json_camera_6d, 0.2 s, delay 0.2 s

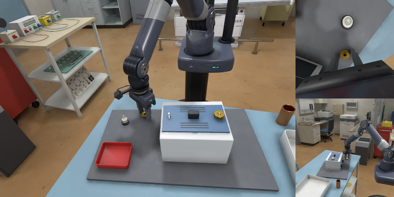R -12 64 743, 12 76 64, -62 -44 65, 40. Base. Camera 1345, -12 -77 -63
{"arm": {"position": [-0.012, 0.064, 0.743], "rotation": [-0.774, 0.473, -0.421, -0.622, -0.441, 0.647], "gripper": 0.040}, "base": [0.000, 0.000, 0.000]}

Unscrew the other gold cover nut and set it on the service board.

{"arm": {"position": [-0.015, 0.050, 0.731], "rotation": [-0.780, 0.455, -0.430, -0.616, -0.441, 0.653], "gripper": 0.044}, "base": [0.000, 0.000, 0.000]}
